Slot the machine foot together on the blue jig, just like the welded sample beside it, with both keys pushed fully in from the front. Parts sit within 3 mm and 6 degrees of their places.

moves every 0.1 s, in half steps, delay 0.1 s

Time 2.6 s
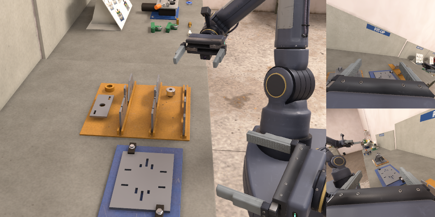C533 R525622505462519410409510541103e593555529 L530602374417507555551474582110e620555393

R466518507538494491500
R466516507536494492494
R467516509536494492500
R468514508536494492495
R468514508536494492500
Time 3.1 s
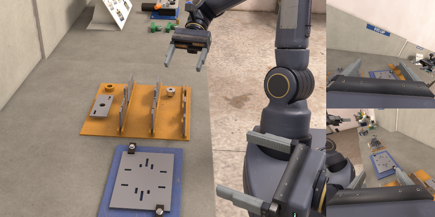C533 R515627507471553420407504537082e593554527 L530602374417507555551474582110e620555393

R468514508536494492494
R467514511536494492500
R467512511536494492494
R467512511536494492500
R467512511537494494494
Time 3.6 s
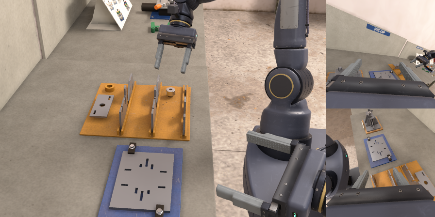C533 R507630510479576438405500532070e590555529 L530602374417507555551474582110e620556393

R470512512537494494500
R468512512536494492494
R468512512536494492500
R468510512536494492494
R470508512536494492500
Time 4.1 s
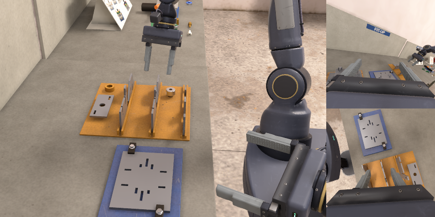C533 R498633513488593465403497526052e582557531 L530602374417507555551474582110e620556393

R469510514537494494494
R471510513537494494500
R471510513536494492494
R473510513536494492500
R473512513536494492495
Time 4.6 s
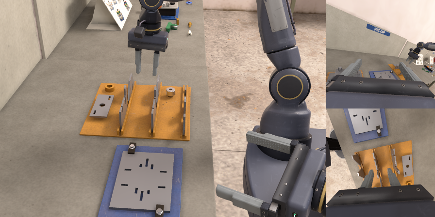C533 R490636517496600497402496519040e569559530 L530602374417507555551474582110e620556393

R473512513536494492500e448516487
R471516513536492492494
R457534516537492494500
R444552517537494494494
R443564515536494492500
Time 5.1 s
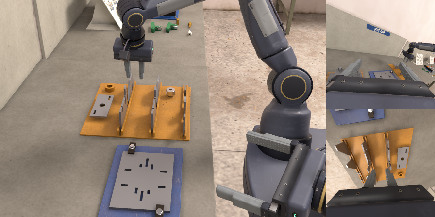C533 R480642520501596529401498512023e554564526 L530602374417507555551474582110e620555393

R451566514536494492500
R469560510526494495500
R487546506513496499500
R497526503
hold
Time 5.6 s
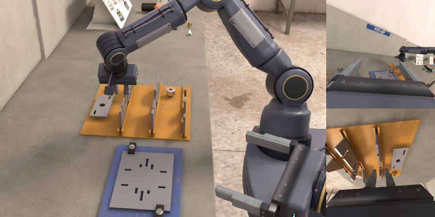C533 R471657523505587550400501508023e536574517 L530602374417507555551474582110e620555393

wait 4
R503498501
hold
R504498500
hold
hold
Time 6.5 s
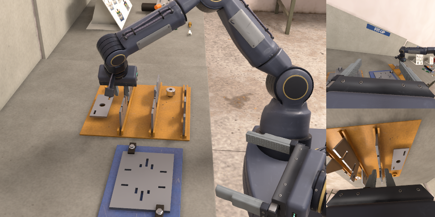C533 R471658523504587550400501508023e536575517 L530602374417507555551474582110e620555393

R503516501
R504534500501502502500
R505544502e487516506
R505540502
R504532500
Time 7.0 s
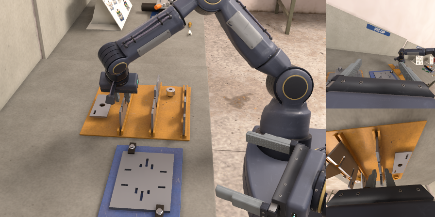C533 R472665523504587550400500509023e534576518 L530602374417507555551474582110e620555393

R503522501
R503510501
hold
hold
R502498499500500500477
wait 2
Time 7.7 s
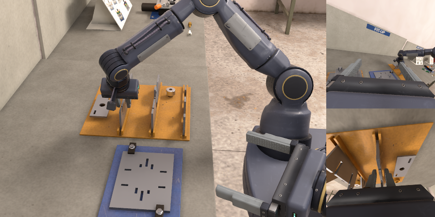C533 R472669523504587550400500509023e533578518 L530602374417507555551474582110e620556393

hold
hold
hold
R503496501
R502478499
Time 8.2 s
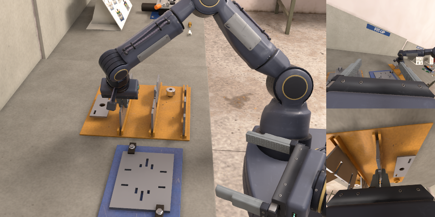C533 R472669523504587550400500508006e533578518 L530602374417507555551474582110e620555393

R502456499500496500500
R498448496501484502500
R497452495501472502500
R497456493500466500500
R498456490500464500500
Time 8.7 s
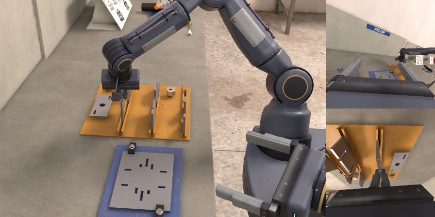C533 R471659523497586550400499494006e537574518 L530602374417507555551474582110e620556393

R496458491500464500500
R496456491500462500500
R498458490500464500500
R498458490500466500500
R498464490500468500500e527488516
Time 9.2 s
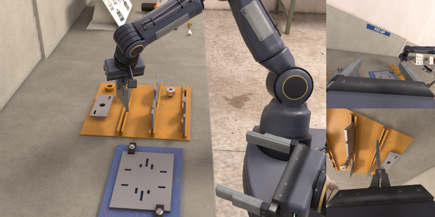C533 R470649520481587546408500462006e546567521 L530602374417507555551474582110e620556393

R499470494500474500500
R501482497500486500500
hold
R502496499
hold
R503496497501498502500
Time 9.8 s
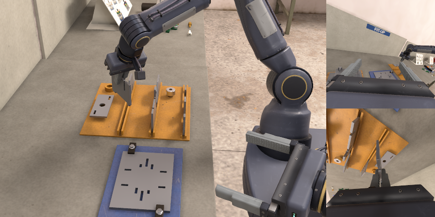C533 R469644519474587543414500448006e551565524 L530602374417507555551474582110e620556393

R504496485501488502500
R506496471500476500500
R508498461500466500500
R509498458500462500500
R508498456500462500500
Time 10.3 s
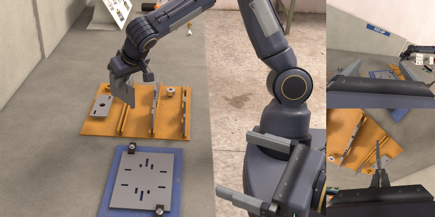C533 R470645513466586537426500433006e554564524 L530602374417507555551474582110e620556393

R510498456500462500500
R510498456500460500500
R510500456500460500500
R510500456500462500500
R512498455500462500500
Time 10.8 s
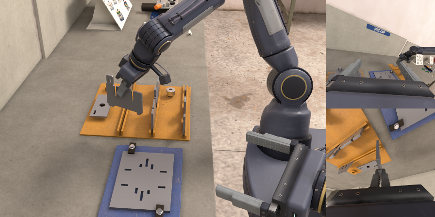C533 R472645501455586523455500411006e558562525 L530602374417507555551474582110e620556393

R511498453500462500500
R511498453500462500500
R512498455500462500500
R512498455500460500500e505504515
R513498457500460500500
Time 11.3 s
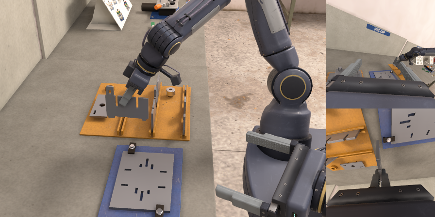C533 R475646489450587506488500401006e561561526 L530602374417507555551474582110e620556393

R514500454500460500500
R514500454498462501500
R514500454500462500500
R514498454500462500500
R514498454500460500500
